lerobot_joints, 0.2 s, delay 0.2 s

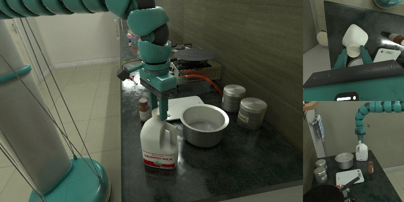R joints -45 30 22 0 0 -30 126, 752 -37 194, 0 0 -100, -82 57 0, 39. Torso joints 810. Camera 928 -419 485, -39 76 -52, 91 42 -7
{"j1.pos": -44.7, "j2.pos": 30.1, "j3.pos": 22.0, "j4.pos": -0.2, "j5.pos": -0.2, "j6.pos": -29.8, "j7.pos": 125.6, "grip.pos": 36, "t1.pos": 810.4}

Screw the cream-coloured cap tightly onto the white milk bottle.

{"j1.pos": -45.1, "j2.pos": 29.8, "j3.pos": 22.1, "j4.pos": -0.5, "j5.pos": 0.2, "j6.pos": -29.0, "j7.pos": 131.4, "grip.pos": 31, "t1.pos": 809.4}
